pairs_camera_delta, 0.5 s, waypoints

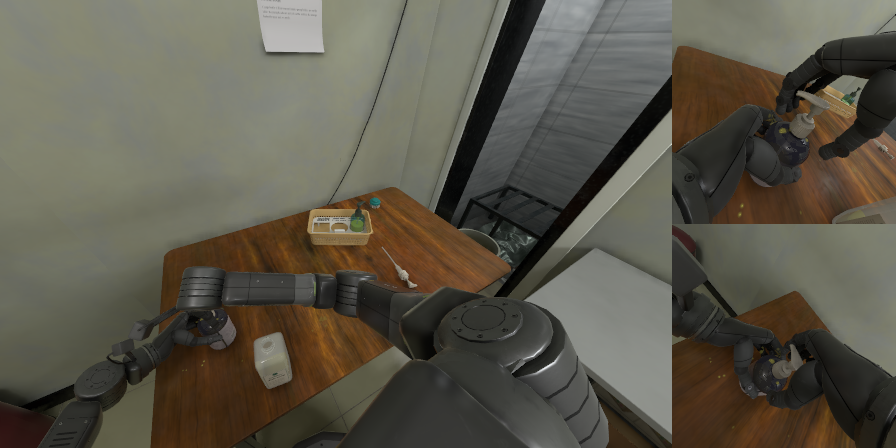R -324 228 567, 0 78 63, -73 -43 53, 63, tips 15 8 124, 21 86 126, 4 86 125, -13 86 122, -27 89 109. L -322 271 608, 84 14 52, 34 60 -72, 62, tips 15 -8 124, 21 -84 125, 4 -86 126, -13 -87 122, -27 -81 109. Base. Head -42 38. Camera 673, 2 -78 -63

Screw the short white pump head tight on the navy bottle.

R: position x=+0 y=-2 z=+2 rotation rx=+0.3 ry=-45.2 rz=-36.2 grip=-1 thumb thumb_x=+0 thumb_y=+0 thumb_z=+0 index index_x=+0 index_y=+0 index_z=+0 middle middle_x=+0 middle_y=+0 middle_z=+0 ring ring_x=+0 ring_y=+0 ring_z=+0 little little_x=+0 little_y=+0 little_z=+0 | L: position x=+0 y=+0 z=+0 rotation rx=+0.0 ry=+0.1 rz=-0.1 grip=-15 thumb thumb_x=+0 thumb_y=-29 thumb_z=-4 index index_x=-1 index_y=+16 index_z=-2 middle middle_x=+0 middle_y=+10 middle_z=-1 ring ring_x=+0 ring_y=+2 ring_z=+0 little little_x=-1 little_y=+1 little_z=+1 | base forward=+0 left=+0 turn_left=+0.0
